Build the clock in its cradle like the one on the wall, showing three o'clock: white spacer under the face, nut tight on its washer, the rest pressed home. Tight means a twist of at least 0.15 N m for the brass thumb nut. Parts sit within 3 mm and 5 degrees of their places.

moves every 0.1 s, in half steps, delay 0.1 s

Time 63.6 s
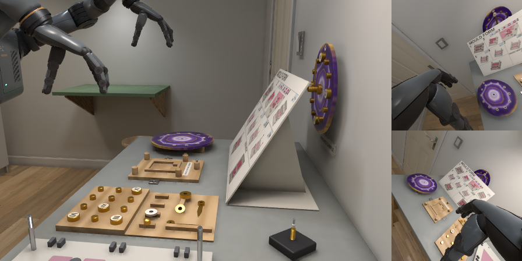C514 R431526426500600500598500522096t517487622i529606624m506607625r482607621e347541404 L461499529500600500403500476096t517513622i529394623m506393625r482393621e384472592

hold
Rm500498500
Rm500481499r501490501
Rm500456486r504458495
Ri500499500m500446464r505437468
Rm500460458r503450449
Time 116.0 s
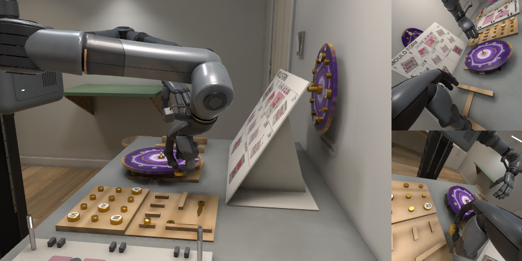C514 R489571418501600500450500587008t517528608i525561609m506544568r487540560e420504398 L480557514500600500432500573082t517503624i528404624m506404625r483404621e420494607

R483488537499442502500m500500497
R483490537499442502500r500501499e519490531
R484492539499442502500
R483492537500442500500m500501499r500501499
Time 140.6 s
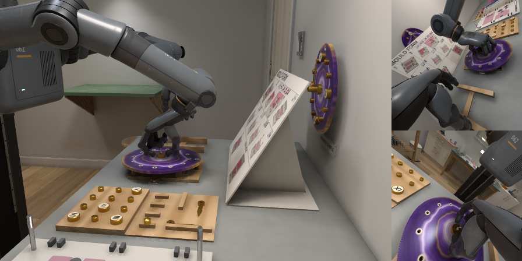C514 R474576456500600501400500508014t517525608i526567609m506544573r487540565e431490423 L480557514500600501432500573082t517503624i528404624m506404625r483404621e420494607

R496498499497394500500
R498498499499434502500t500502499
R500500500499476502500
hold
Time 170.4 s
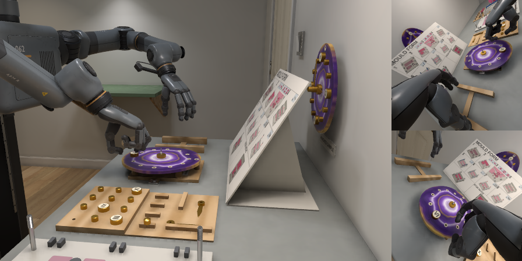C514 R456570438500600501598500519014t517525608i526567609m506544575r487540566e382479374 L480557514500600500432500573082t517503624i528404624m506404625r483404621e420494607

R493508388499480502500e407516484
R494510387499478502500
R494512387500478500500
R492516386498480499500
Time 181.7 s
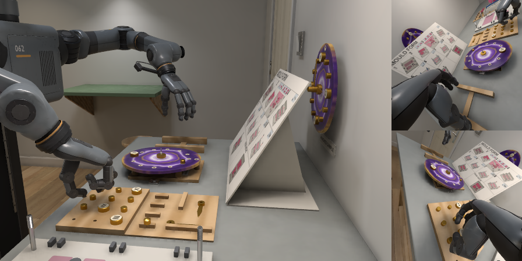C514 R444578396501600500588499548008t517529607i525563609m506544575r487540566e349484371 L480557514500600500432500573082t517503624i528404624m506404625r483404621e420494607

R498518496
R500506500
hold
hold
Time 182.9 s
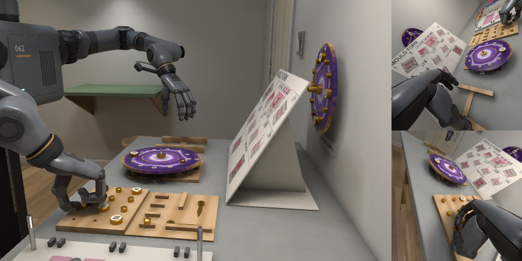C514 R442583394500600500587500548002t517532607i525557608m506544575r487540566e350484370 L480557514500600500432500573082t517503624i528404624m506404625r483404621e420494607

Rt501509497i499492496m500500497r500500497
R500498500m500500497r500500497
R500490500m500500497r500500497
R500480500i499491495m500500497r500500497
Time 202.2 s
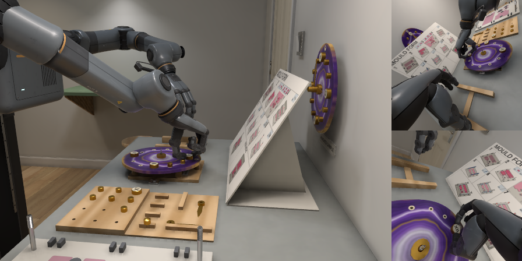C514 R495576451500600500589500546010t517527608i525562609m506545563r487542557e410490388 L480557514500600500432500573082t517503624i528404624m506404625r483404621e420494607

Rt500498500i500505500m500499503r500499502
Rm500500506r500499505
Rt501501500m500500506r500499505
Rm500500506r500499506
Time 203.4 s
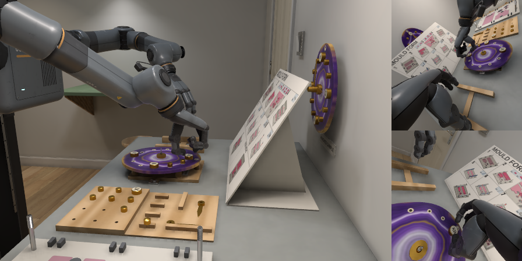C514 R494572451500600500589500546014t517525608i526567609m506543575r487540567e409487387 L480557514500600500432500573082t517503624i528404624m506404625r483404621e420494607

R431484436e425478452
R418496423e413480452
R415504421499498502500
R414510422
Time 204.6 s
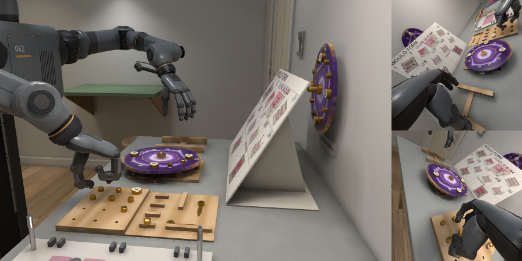C514 R446578406501600500588500548014t517525608i526567609m506544575r487540567e352484370 L480557514500600500432500573082t517503624i528404624m506404625r483404621e420494607

R497520497
hold
hold
hold
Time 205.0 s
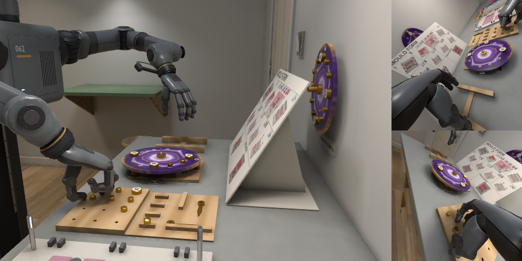C514 R444582404500600500587500549014t517525608i526567609m506543575r487540567e352484370 L480557514500600500432500573082t517503624i528404624m506404625r483404621e420494607

hold
R503504500t500503500i500497500
R504506498t500505500i500494500
hold
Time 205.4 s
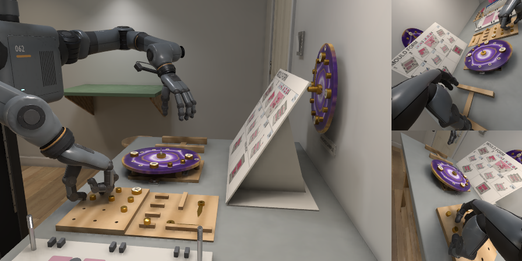C514 R444582404500600500587500549013t517525608i526567609m506543575r487540567e353484370 L480557514500600500432500573082t517503624i528404624m506404625r483404621e420494607

Rt500503500i500494500
Ri500494500
Rt500502500i500494500
Rt500502500i500494500
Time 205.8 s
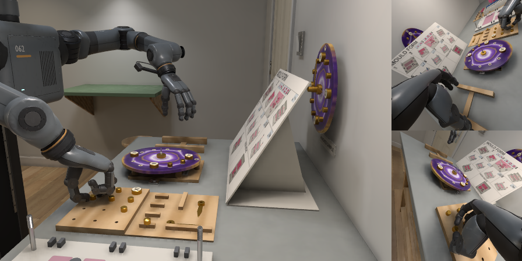C514 R444583404500600500587500548004t517530608i525559610m506543575r487540567e353484370 L480557514500600500432500573082t517503624i528404624m506404625r483404621e420494607

Rt500501500i500499499
Rt500502498i500497497m500500499r500500499
Rt501506497i500494496m500500497r500500497
Rt501508496i499492495
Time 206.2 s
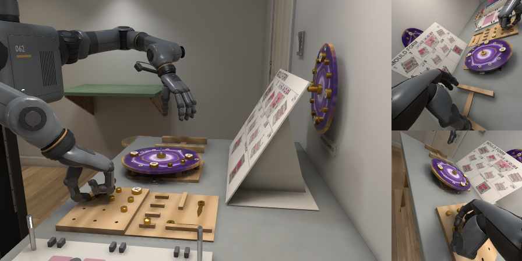C514 R444583404500600500587500548002t517531608i525556609m506544575r487540566e353484370 L480557514500600500432500573082t517503624i528404624m506404625r483404621e420494607

Rm500500497r500500497
R500490500t501509497i499490495m500500497r500500497
R500480500m500500497r500500497
R500468500t502508497m500500497r500500497
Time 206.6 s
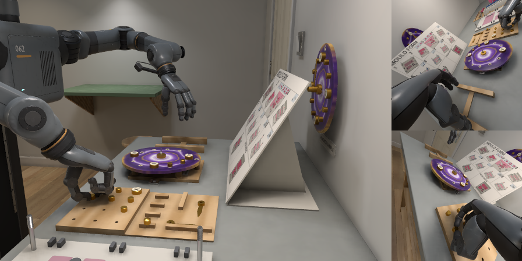C514 R444582404500600500588500548001t516532607i525555609m506544571r487540562e353484370 L480557514500600500432500573082t517503624i528404624m506404625r483404621e420494607

R500462503t503509497m500500497r500500497
R511460522
R524462543m500500497r500501498
R539468566499500502500
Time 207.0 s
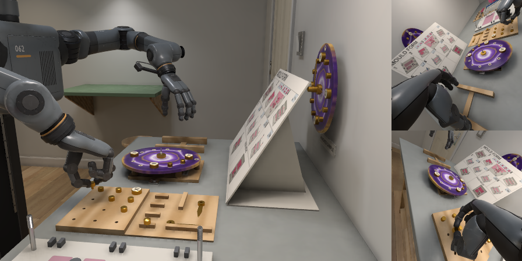C514 R445574406500600500588499548001t516532607i525555609m506544567r487540559e350483371 L480557514500600500432500573082t517503624i528404624m506404625r483404621e420494607

R550476582
R553482590t503509496m500501498r500501499e587492501
R552490588e596492509
R548500583500500497500e591500512
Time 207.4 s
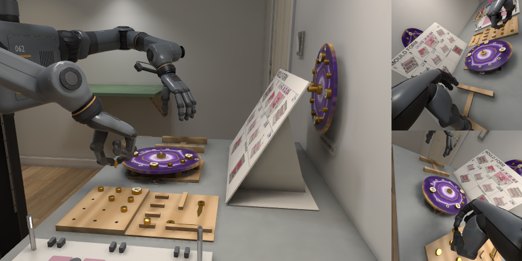C514 R455569422499600500587501548001t516532607i525555609m506544564r487541557e364482370 L480557514500600501432500573082t517503624i528404624m506404625r483404621e420494607

R542510572
R528520548
R514526521
R503520505
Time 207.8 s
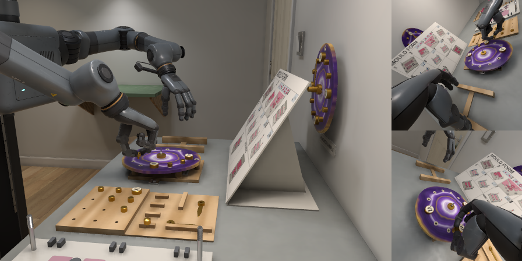C514 R464570438500600500587500549001t516532607i525555609m506545563r487542557e382484373 L480557514500600500432500573082t517503624i528404624m506404625r483404621e420494607

hold
hold
hold
R497502500
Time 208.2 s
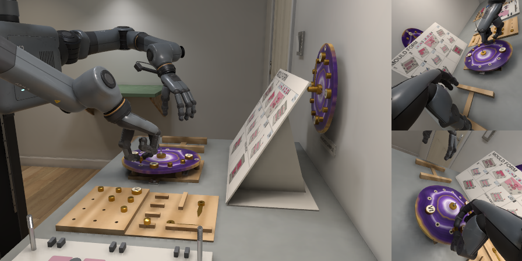C514 R465573439500600500587500548001t516532607i525555609m506545563r487542557e384485373 L480557514500600500432500573082t517503624i528404624m506404625r483404621e420494607

R497506500
R497508500
R499508502
R500508500
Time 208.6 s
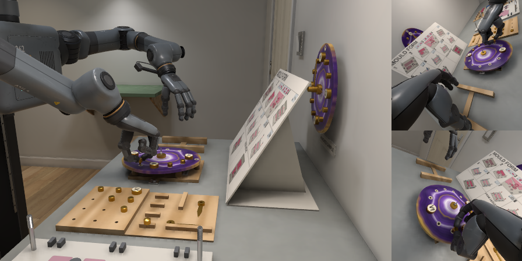C514 R464574439500600500587500549001t516532607i525555609m506545563r487542557e384486373 L480557514500600500432500573082t517503624i528404624m506404625r483404621e420494607

R500508500
hold
R498508499
hold
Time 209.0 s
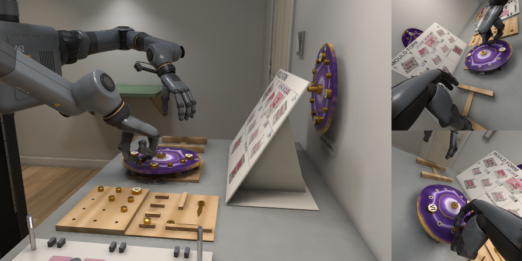C514 R464575439500600500587500549001t516532607i525555609m506545563r487542557e384487373 L480557514500600500432500573082t517503624i528404624m506404625r483404621e420494607

hold
R498502499
R498496499
R500492497
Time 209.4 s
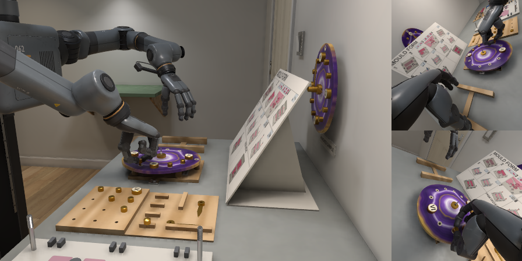C514 R464575439500600500587500549001t516532607i525555609m506545563r487542557e384487373 L480557514500600500432500573082t517503624i528404624m506404625r483404621e420494607

R500488500
hold
R500496500
Rt503508497i499492495r500501499
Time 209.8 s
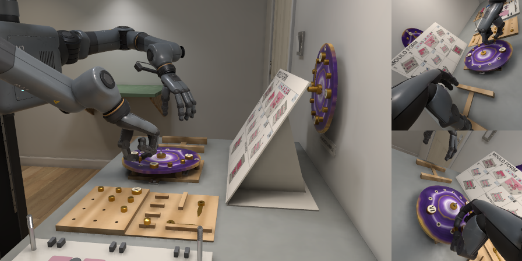C514 R464573439500600500587500549001t516532607i525555609m506545563r487542557e383486373 L480557514500600500432500573082t517503624i528404624m506404625r483404621e420494607

Rt503505499i500494497
Rt503504499i500495497r500501500
R502504501r500500501
R503506500m500500501
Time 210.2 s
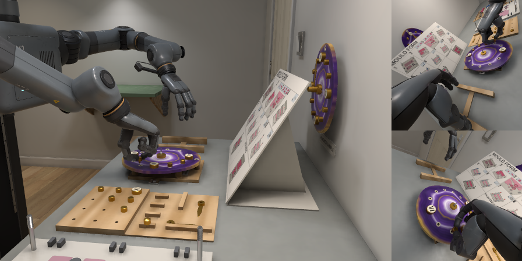C514 R464573439500600500587500549002t518531608i525555609m506545563r486543556e383485373 L480557514500600500432500573082t517503624i528404624m506404625r483404621e420494607

R503508500
R502508501
R499510502
R500510500
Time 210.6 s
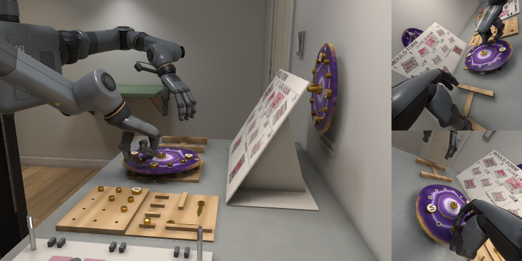C514 R465575439500600500587500549002t518531608i525554609m506545564r486543557e384486373 L480557514500600500432500573082t517503624i528404624m506404625r483404621e420494607

R500508500t501506498
Rt501505498
hold
Rt501506498i500494497
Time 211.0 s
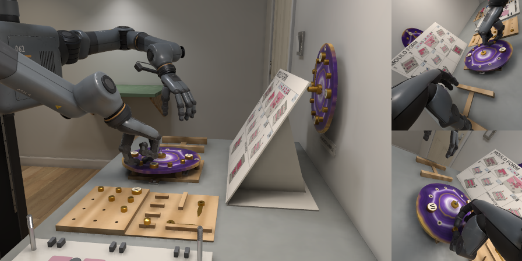C514 R465576439500600500587500549002t518531608i525555609m506545564r486543557e384487373 L480557514500600500432500573082t517503624i528404624m506404625r483404621e420494607

Rt501505498i500495497
R500500500t501502499i500498499
Rt500499500i500501500
Rt500498500
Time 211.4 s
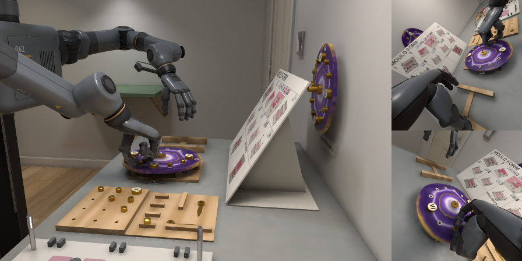C514 R465576439500600500587500549002t518531607i525555609m506545564r486543557e384487373 L480557514500600500432500573082t517503624i528404624m506404625r483404621e420494607

Rt500498500i500502500
Rt500497500i500503500
Rt501495501i501507500m500500502r500499501
Rt500498500m500499505r500499505
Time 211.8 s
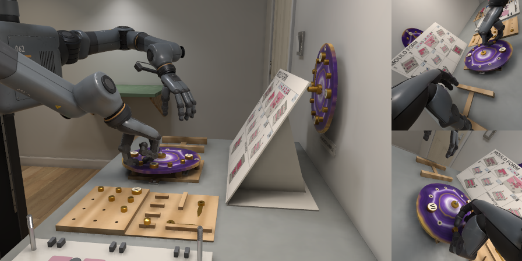C514 R465576439500600500587500549006t517528607i525557609m506545564r486543557e384487373 L480557514500600500432500573082t517503624i528404624m506404625r483404621e420494607

Rt500501500m500499507r500499505
Rt499503500i500502500m500499507r500499505
Rm500500505r500499505
Rr500499504
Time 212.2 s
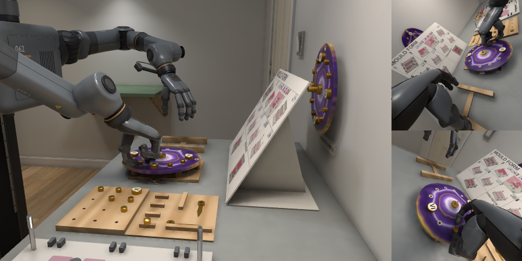C514 R465576439500600500587500549009t517527608i525563609m506543571r487541562e384487373 L480557514500600500432500573082t517503624i528404624m506404625r483404621e420494607

Rt500501500
R500496500m500500501
R500492500
R500484500
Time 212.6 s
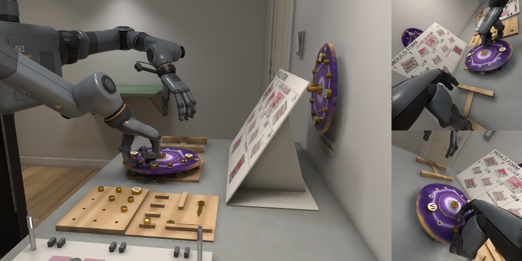C514 R465576439500600500587500549008t517529608i525564609m506544574r487540566e384487373 L480557514500600500432500573082t517503624i528404624m506404625r483404621e420494607

R499476494
R499474473
R497480446
R497492421e454476493
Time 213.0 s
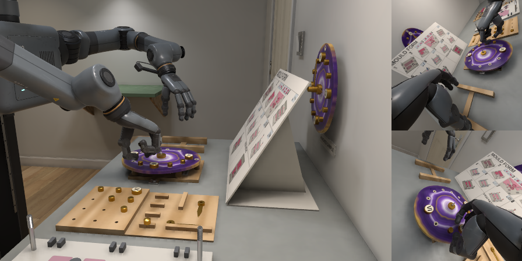C514 R465571436500600500587500548008t517529608i525564609m506543575r487540566e381484372 L480557514500600500432500573082t517503624i528404624m506404625r483404621e420494607

R496502404
R498510398
R498516398
R500520399499500502500
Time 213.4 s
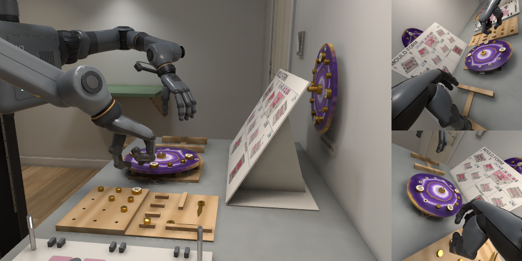C514 R464571416501600500588499548008t517529608i525564609m506543575r487540566e371481371 L480557514500600500432500573082t517503624i528404624m506404625r483404621e420494607

R497524402
R497528418
R498532436
R501532464
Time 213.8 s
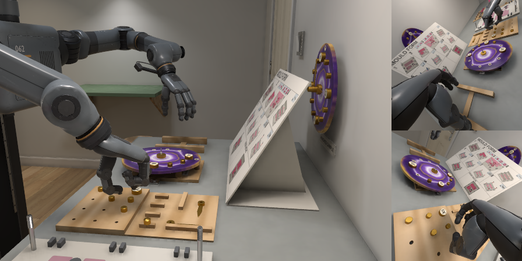C514 R463576396500600500588500548008t517529608i525564609m506543575r487540566e368482370 L480557514500600500432500573082t517503624i528404624m506404625r483404621e420494607

R500528487
R498516499
R499504502500500500500
hold
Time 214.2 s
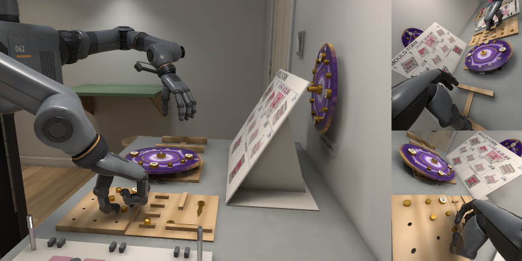C514 R463582391500600500588500548008t517529608i525564609m506543575r487540566e370484370 L480557514500600500432500573082t517503624i528404624m506404625r483404621e420494607

hold
R500502500t500502500i499497500
R502504501t500504500i499494500
R502504501
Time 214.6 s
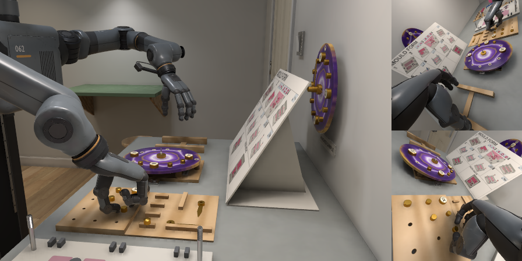C514 R463582391500600500588500548006t517530608i525562609m506543575r487540566e370484370 L480557514500600500432500573082t517503624i528404624m506404625r483404621e420494607

Rt500503500i499494500
Rt500500499i499494500
Ri500498499
Rt501504498i500496497m500500498r500500499
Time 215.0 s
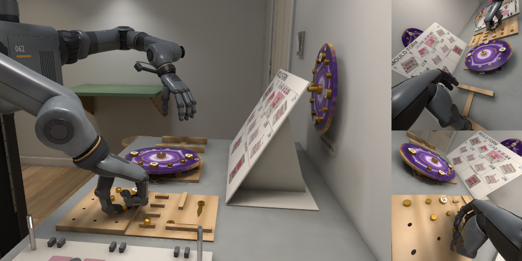C514 R463583391500600500588500548002t517531608i525556610m506543575r487540566e371484370 L480557514500600500432500573082t517503624i528404624m506404625r483404621e420494607

Rt502508496i500494495m500500497r500500497
Rt502509496m500500497
R500498500t501510496i499491495m500500497r500500497
R500490500m500500497r500500497
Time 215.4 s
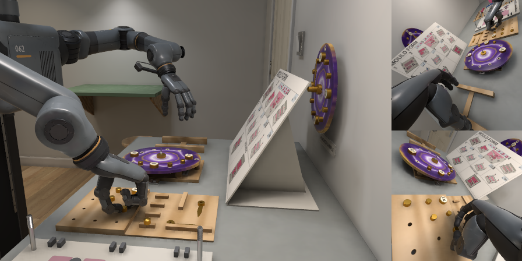C514 R463583391500600500588500548001t517533607i525556609m506544572r487540563e371484370 L480557514500600500432500573082t517503624i528404624m506404625r483404621e420494607

R500480500t502509497m500500497
R500470500m500500497r500500497
R499462504
R497460526m500500497r500501497
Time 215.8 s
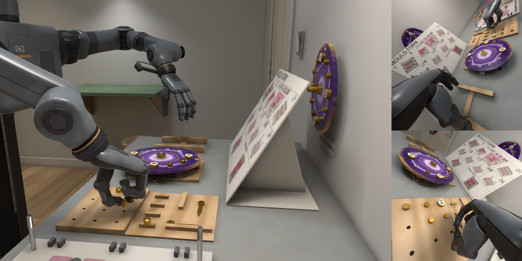C514 R463578391500600500588500548000t516533607i525556609m506544568r487540560e369483370 L480557514500600500432500573082t517503624i528404624m506404625r483404621e420494607

R494462555e487486503
R493468582
R489476602m500501498r500501499
R489482609
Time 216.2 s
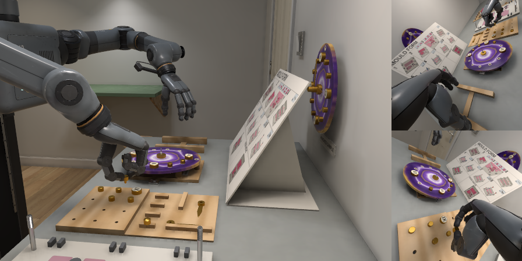C514 R462570405500600500588500548000t516533607i525556609m506544565r487541558e366481371 L480557514500600500432500573082t517503624i528404624m506404625r483404621e421494607

R489486609
R489492609
R490496610e549504506
R491506603e556504510
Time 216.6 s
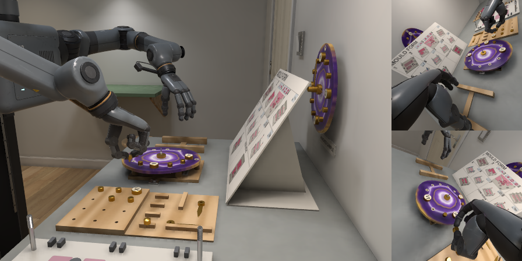C514 R460568429499600500587501548001t516533607i525556609m506545564r487542557e371481371 L480557514500600500432500573082t517503624i528404624m506404625r483404621e420494607

R492514592
R495524560
R497528529
R498520509
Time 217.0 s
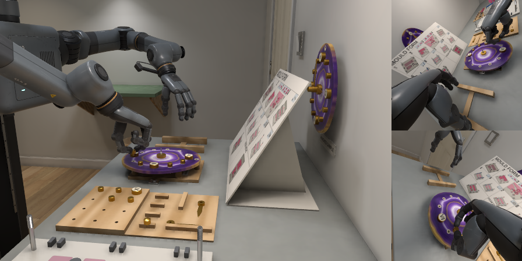C514 R459571446499600500587501548001t516533607i525556609m506545564r487542557e383484373 L480557514500600500432500573082t517503624i528404624m506404625r483404621e420494607

hold
hold
hold
R500504500
